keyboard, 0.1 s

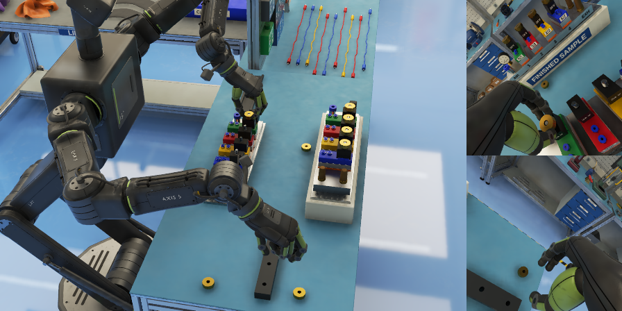R 66 988 922, 1 100 0, 98 -1 -21, 41, tips 15 19 124, 24 74 125, 6 75 125, -10 40 66, -22 39 59. L 11 1010 1478, 1 100 1, -96 1 27, 19, tips 15 -30 124, 23 -63 125, 6 -64 125, -10 -43 56, -22 -42 51. Base. Camera 1122, -2 62 79, 100 3 0

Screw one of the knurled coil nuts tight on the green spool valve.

R> x1 L> r1 e3 x15
